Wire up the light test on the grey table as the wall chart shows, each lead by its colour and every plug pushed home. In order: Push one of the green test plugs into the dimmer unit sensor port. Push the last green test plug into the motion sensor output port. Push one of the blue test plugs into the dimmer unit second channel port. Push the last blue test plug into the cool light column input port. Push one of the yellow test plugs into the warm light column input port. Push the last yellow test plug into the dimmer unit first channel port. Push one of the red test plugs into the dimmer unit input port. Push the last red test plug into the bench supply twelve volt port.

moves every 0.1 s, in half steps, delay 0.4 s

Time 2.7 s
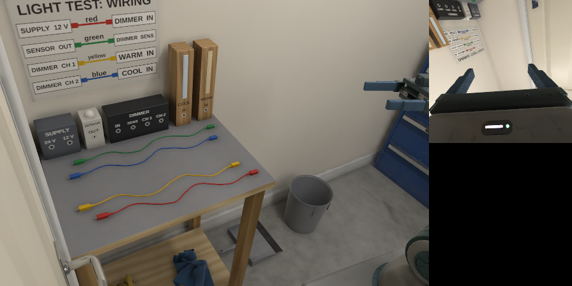C539 R600594416400508501498482402110e635543345

hold
B500500502
B500500509
B500500518
B500500529
B500500537
B500500545
R497500499 B500500552
B500500559
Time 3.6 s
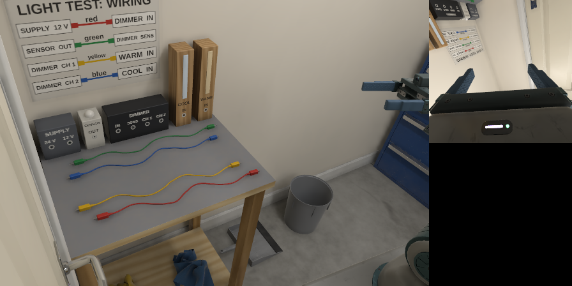C539 R597594415400508498501482402110e635543345

B500500566
B500500571
B500500576
B500500579
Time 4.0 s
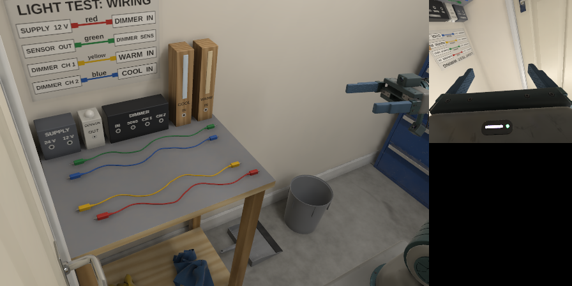C539 R586594409402508484515482403110e633543345

B500500583
B500500584
B500500585
B500500585
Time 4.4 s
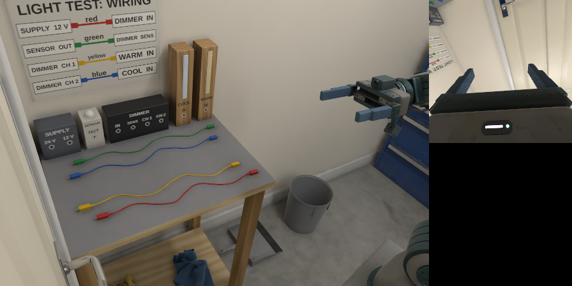C539 R571594398407508463535482408110e630543345

B500500584
B500500581
B500500578
B500500574
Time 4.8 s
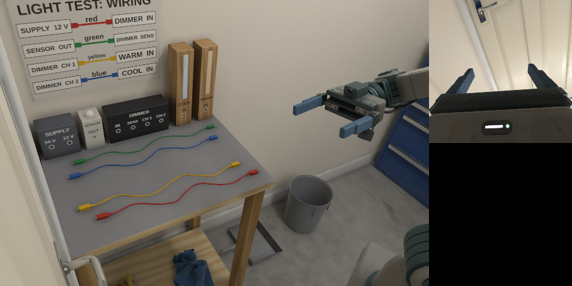C539 R556594382419508442556482419110e627543345

B500500568
B500500562
B500500555
B500500548
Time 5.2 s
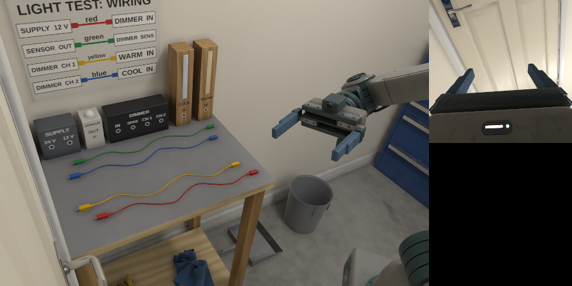C539 R546594363435508425573482435110e624543344

B500500539
R501500502 B500500531
B500500522
B500500513
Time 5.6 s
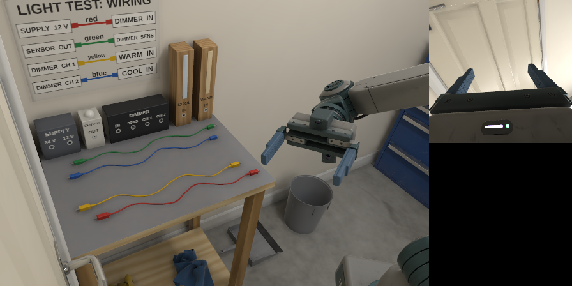C539 R542594348449508414584482449110e622543342

B501500504
B509500497
B521500493
B534500489
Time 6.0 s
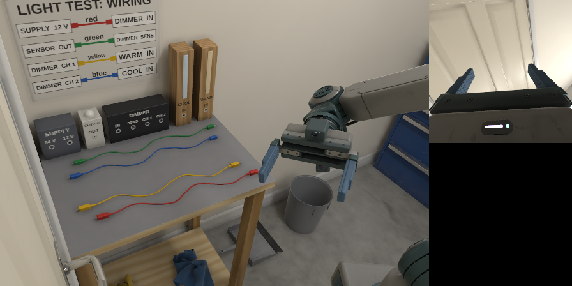C539 R541594340457508410588482456110e621543342

B545499486
R498500501 B554499483
B561499482
B564499482
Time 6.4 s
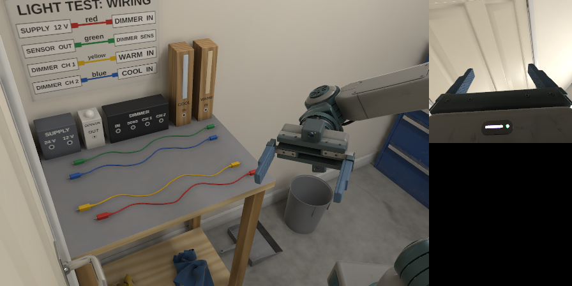C539 R536594341456508411588482455110e613543342

B565499480
B563499481
B558499483
B550499485
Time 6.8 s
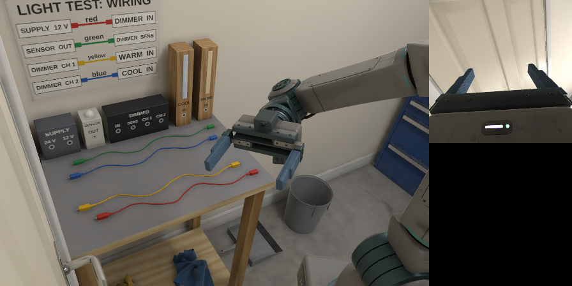C539 R513594348452508413585482451110e589543345

B540499488
B529499493
B516500497
hold
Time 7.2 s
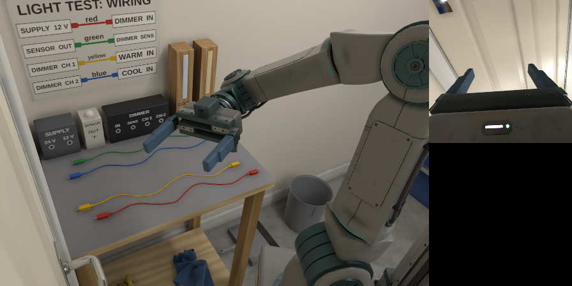C539 R488594357447508416582481447110e565543350

hold
hold
hold
hold
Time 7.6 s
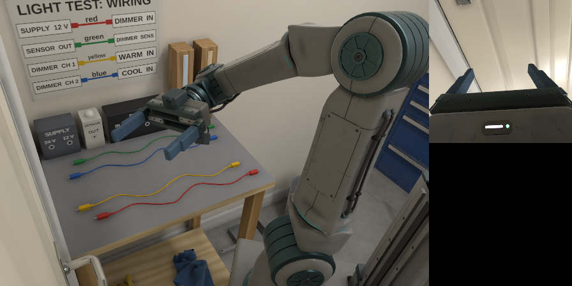C539 R477594360445508417581481445110e557543351

hold
R496518506510502499496
R490538514522504497489
R488560525536504494500
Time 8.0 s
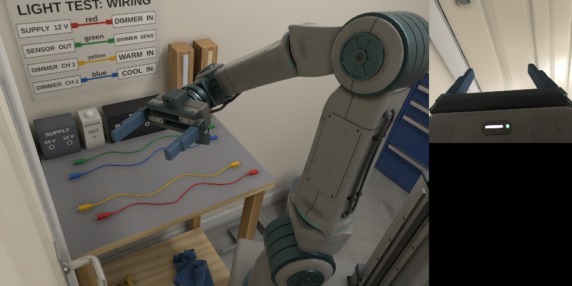C539 R478594360445508417581482445110e558543351

R488578538548502492492
R491592554558500490500
R496600567563498491491
R504600579564494490500
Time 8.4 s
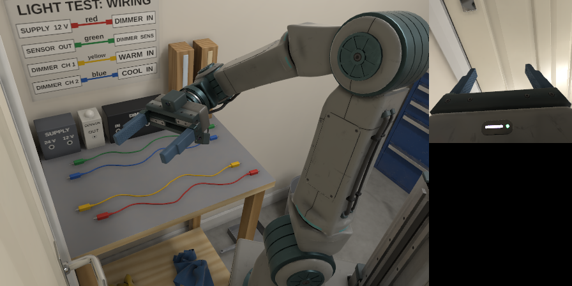C539 R477599362444517419580486442099e556543351

R511596587564490490490
R520590595564486488500
R525582602564482488491
R528574607562476489500
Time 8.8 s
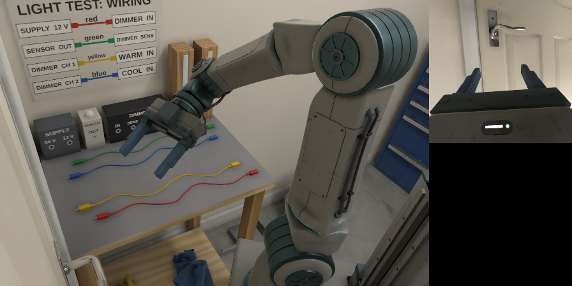C539 R476619374447552433581507441082e547543351

R532568612561472487491
R534560615559470486500e437514509
R534552617557468487491e436516512
R534544617554464485500
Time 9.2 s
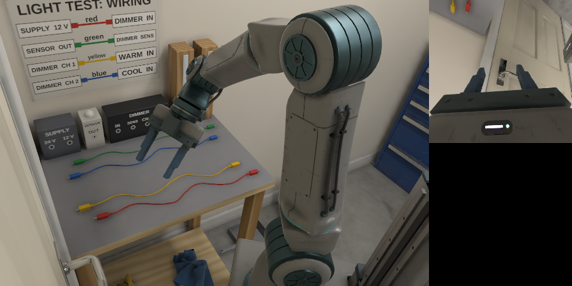C539 R480637395458581459588524459063e536544352

R535536619552460486490
R531528620550458487500
R528522617549458487493
R522516607545460489500
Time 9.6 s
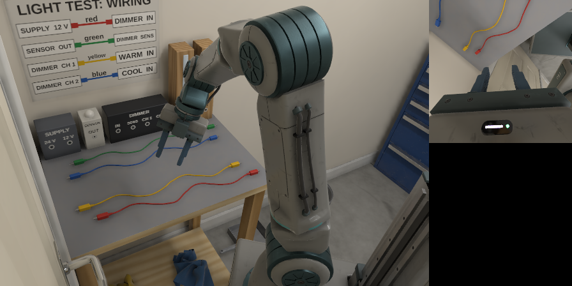C539 R487650419473596488596526492045e522548355

R518510593538464489496
R512504572531472491500
R507502551521480495500
R503500527512490498500
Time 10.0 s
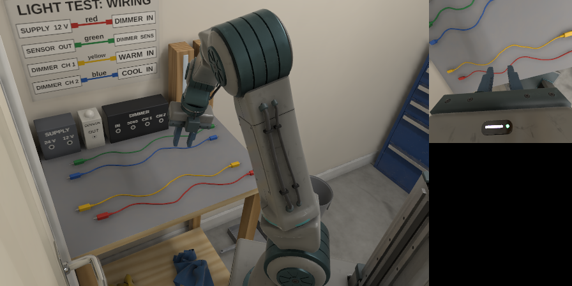C539 R494655444482597515595513529028e516552362

hold
hold
hold
R500500500
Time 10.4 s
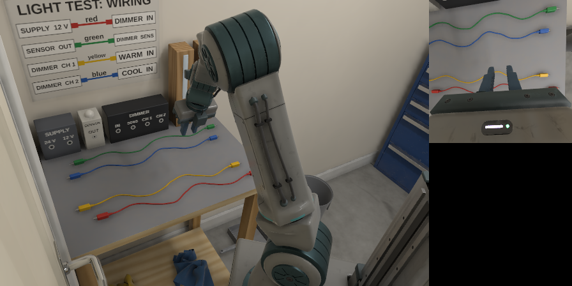C539 R496656458483594530588500548024e515553367

hold
R503502516500498500497
R508508542
R515518573503500501494e475530557
R520524601e474544579
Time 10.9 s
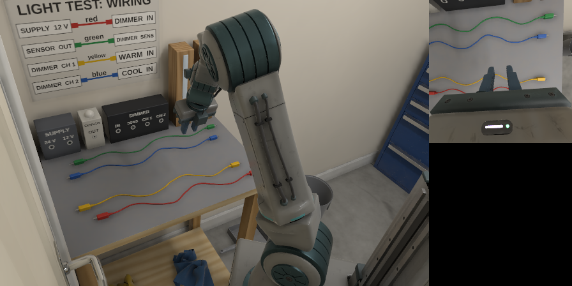C539 R496656458483593531588500548024e515553367

R521530615503500503495e480556596
R524536623503500503500
R525542621505500502497
R524550617
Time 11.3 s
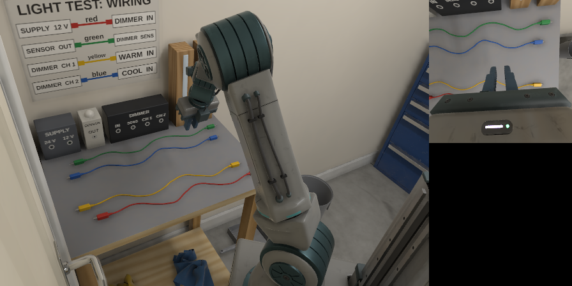C539 R498659469482593532587500549015e511559378

R521556603503500501495
R516558581503500501500
R511554557505500502500
R507546538
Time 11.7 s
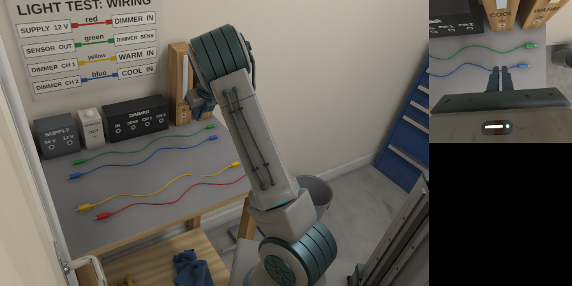C539 R503667495481592534587500549005e509574400

R502532523
R499516509
hold
hold
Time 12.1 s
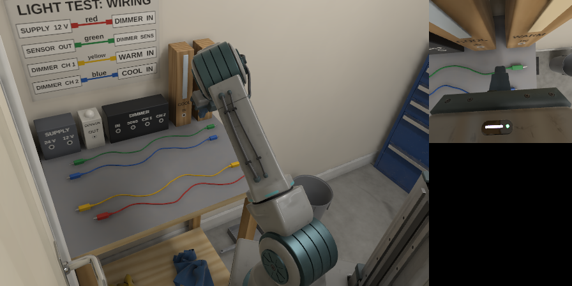C539 R507679511480592535587500549000e511586412

hold
R503520503
R507538508
R504544511e496532518
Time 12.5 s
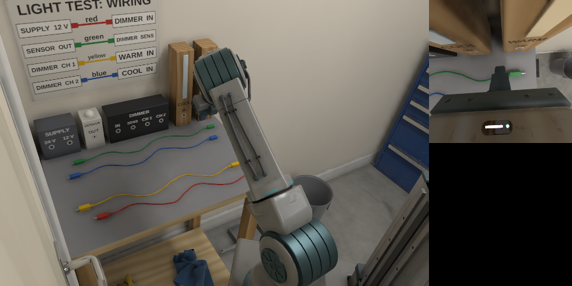C539 R507682513480591536587500549000e512587414

R499536509
R497524503
R500514500
R506508492
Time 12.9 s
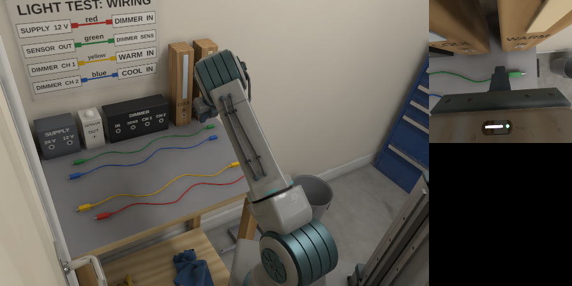C539 R508687514480591536587500549000e512591416

R509502482
R512500481
R511500483499500498500
hold
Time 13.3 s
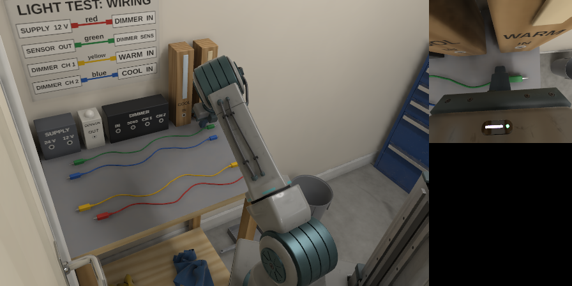C539 R508692514480591536587500549000e512593417

hold
hold
R504484499500506500500
R508468499500516500510
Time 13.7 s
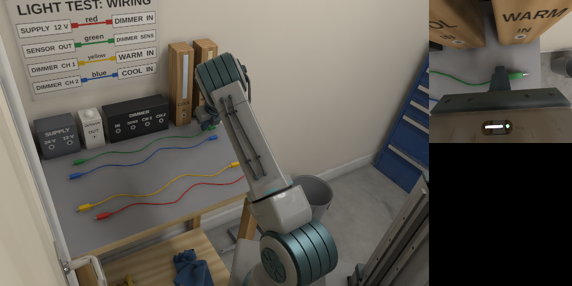C539 R510692511480591536587500549000e512591416

R508468499500532500508
R506480500500546500500
R502488499500554500504
R502488499500556500508
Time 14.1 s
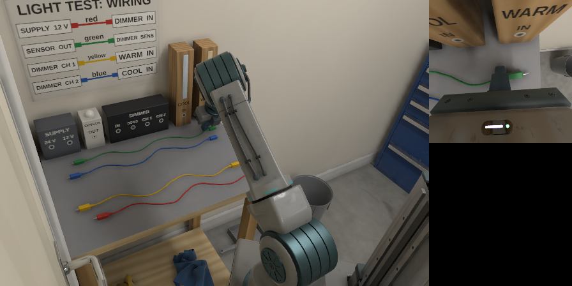C539 R510690511482591536589500546002e511589414

R502488499500556500500
R503490501500558500504
R504492501500558500500e441550482
R504490501500558500505e449554488
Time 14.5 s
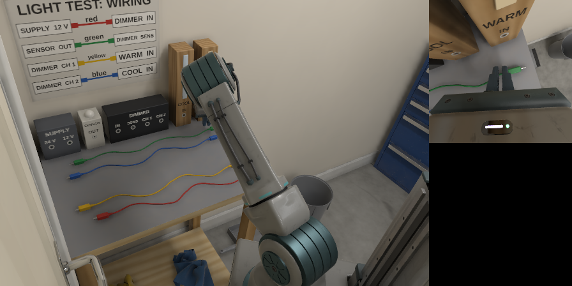C539 R512686511494591540599500513014e501591409

R506490500500556500500e462552494
R508492499500556500504
R508494499500556500500
R508496499500552500500
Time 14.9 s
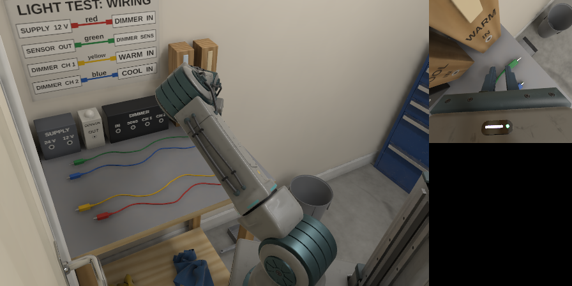C539 R513684511511592538596500472023e489601406

R510500499500540500500
R510504499500526500500
R506504500500512500500
hold
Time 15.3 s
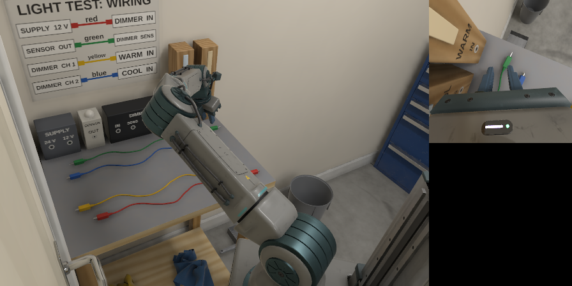C539 R514682510526592530576500435027e485611407

hold
hold
R504506499500508500500
R508514499502516499500
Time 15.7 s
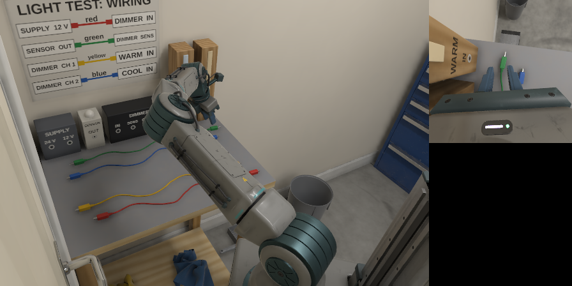C539 R516683510531592526565500424027e486613408

R511522502502522499500
R511526502500524500500
R511532502500518500500
R507532502500510500500
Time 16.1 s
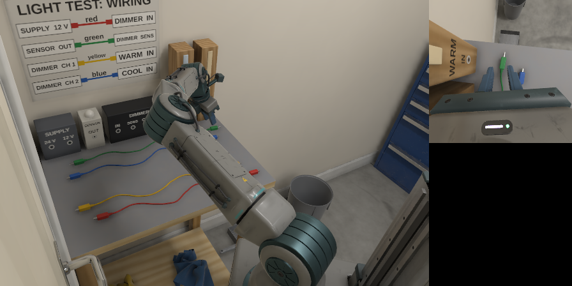C539 R517684510532591524560500420027e486615409

R504526501
R501516502
R500510500
R500508500
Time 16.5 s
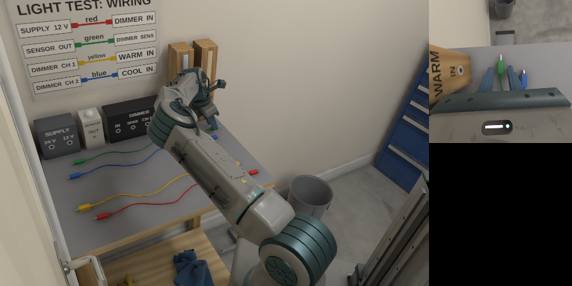C539 R519691511536591520549500413027e487621412

hold
hold
R499504498
R499502498500500500473
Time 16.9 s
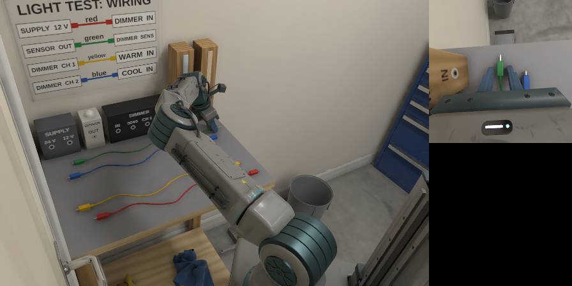C539 R519693511536591520549500413027e487622412

hold
hold
hold
R500496500e497504497
R501474497501494502500
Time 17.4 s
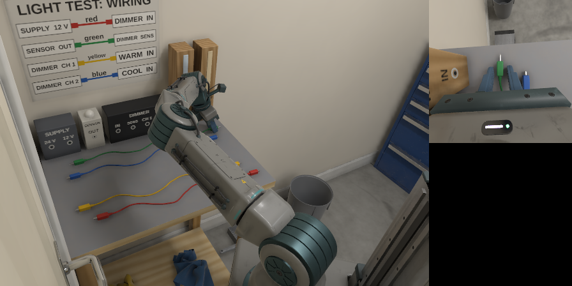C539 R519693511536591520549500413012e487622412

R506450485500486500500
R513434453502476499500
R521436419502466499500
R518448394500462500500
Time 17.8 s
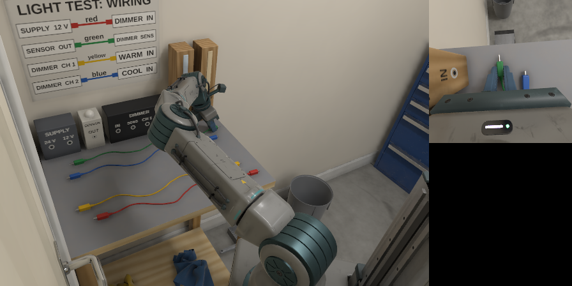C539 R519692511536591520549500413012e486621411

R514464383497460499500e484390400
R504476378499460498500
R491482376499460498500
R476488377497460499500
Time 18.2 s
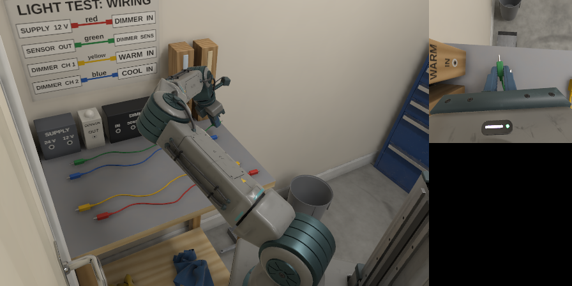C539 R522679499530591528566501425012e481600396

R459492383497458499500
R436496395499458498500
R416502411499458498500e523452420
R395508441497458499500e508478444
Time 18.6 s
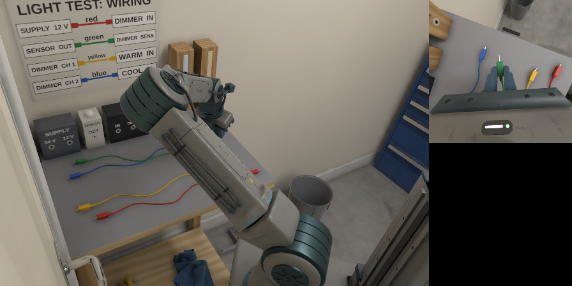C539 R521675473521591536585501448012e484578375

R380510472498456501500e500494470
R375514507500456500500e492508503
R378516534500456500500e488518532
R387518558500456500500e488526557
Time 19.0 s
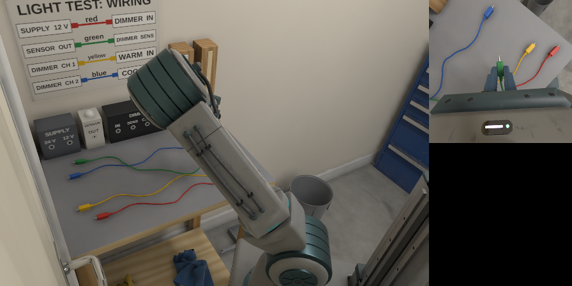C539 R506674452509591540597500477012e490567358

R398516571498458501500e491532571
R417514571499464503500e493534570
R434512565501470502500e494532563
R450510558501476502500
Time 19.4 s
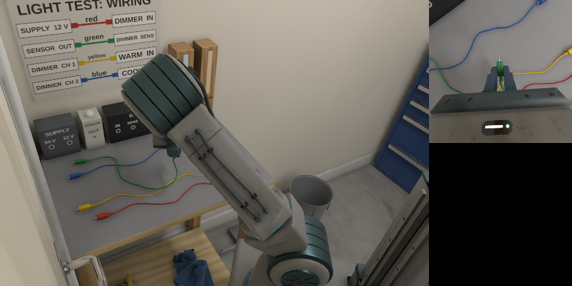C539 R480677455497591541600499509012e487571363

R460508550501482502500
R465508546501484502500
R466506543500486500500
R469506540500486500500
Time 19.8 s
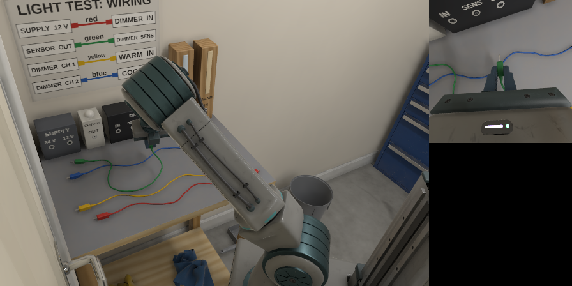C539 R463680469487591538594499534012e485578376

R475506532500488500500
R488502519
R496500508501498502500
hold
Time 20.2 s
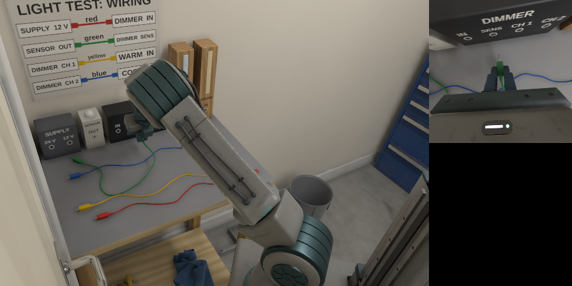C539 R456682479483592536590499544012e484584384

hold
hold
R493500509
R488498519
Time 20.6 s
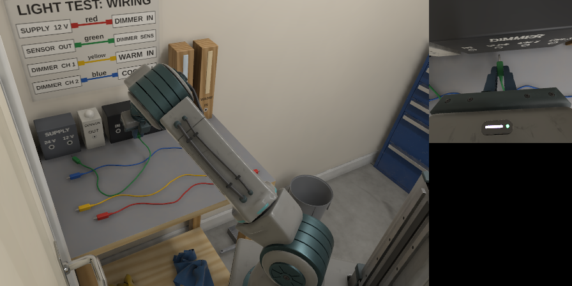C539 R453682483480591536588500548012e484586387

R485500524
R487500524
R485498524
R482498527
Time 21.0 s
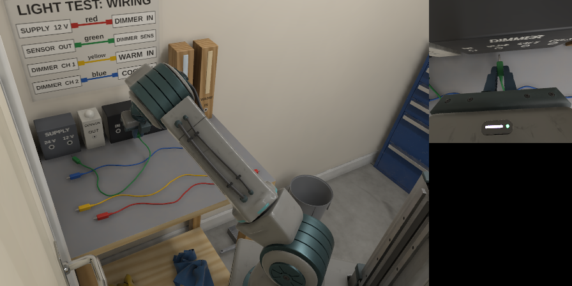C539 R452682484480591536588500548012e484587388

R485498524
R490498514
R494498508
R498498501
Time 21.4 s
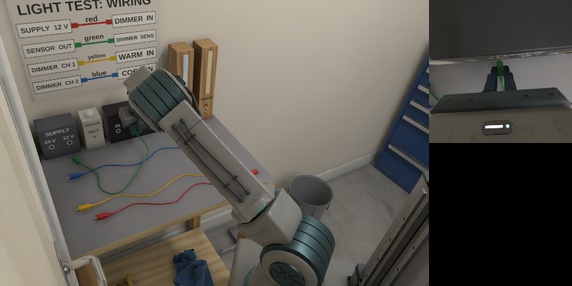C539 R451682488481592535588500548012e482592391

R497498499
hold
hold
R497498499501500502516
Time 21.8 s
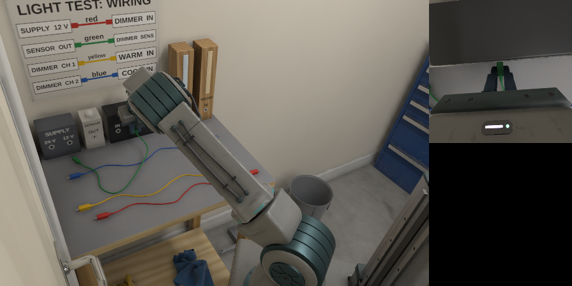C539 R450682488481592534588500548012e483591391

hold
hold
hold
R503488490500498500500
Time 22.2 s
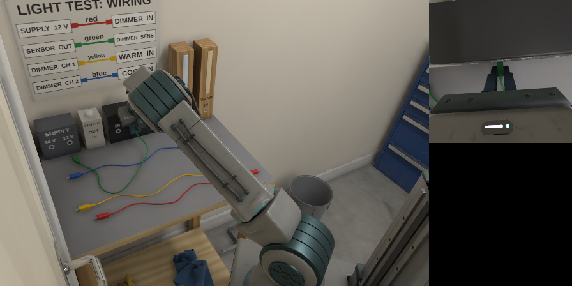C539 R450682488481592535588500548012e483591390

R505468473
R493448449500492500500
R466440427500484500500e502450438
R434452419499480498500
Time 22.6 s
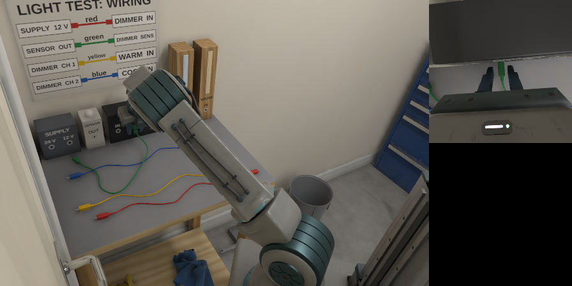C539 R450682488480591536588500548028e483590390

R405474423499478498500
R390500434500478500500
R387520442500478500500
R393536448500480500500
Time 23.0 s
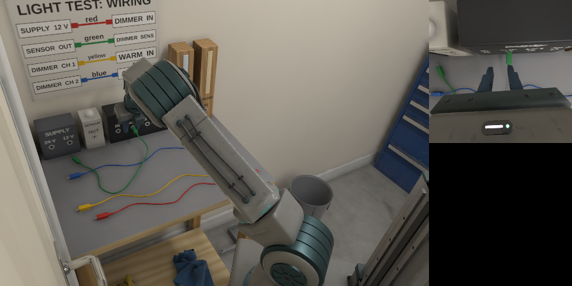C539 R445671476477591534583500555028e484580378

R412546459500482500500
R437546471500486500500
R460542482500490500500
R477532489501494502500
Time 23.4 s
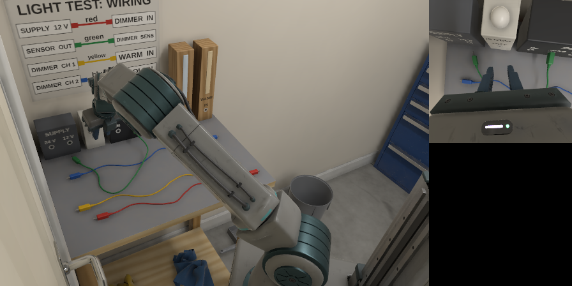C539 R422672463473591530573500568028e477586373

R492516494
hold
hold
hold
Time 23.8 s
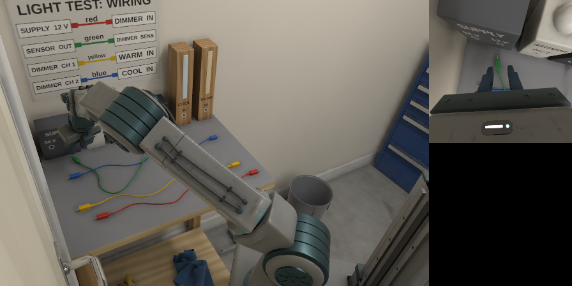C539 R410682457470592527567499574028e473592374

R498520505498498501500
R495538510
R495544510499498498500e488534513
R496536506e489528506
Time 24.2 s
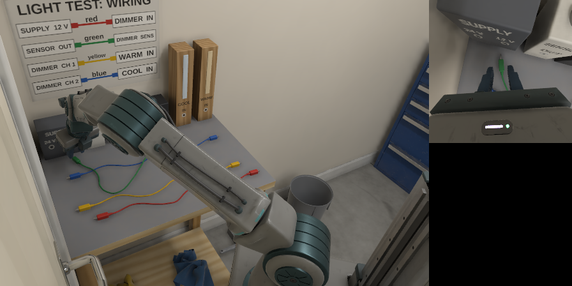C539 R410683457470591528567500575028e473592374

R496524499e493516505
R498516501e497508503
R500510500e499504503
R502510499e501504502
